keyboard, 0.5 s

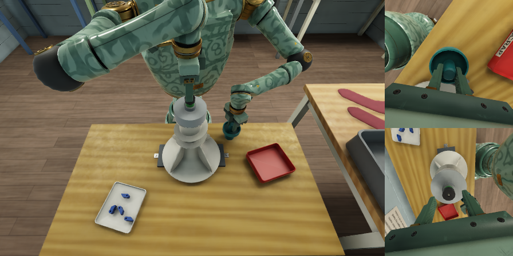R -15 370 409, -1 100 0, -11 0 99, 58. L 186 703 519, 1 100 0, 49 0 -87, 26. Base. Camera 794, -1 81 59, 100 1 0

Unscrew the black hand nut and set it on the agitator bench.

R> d5 f31 s1 q8 L> r2 z22
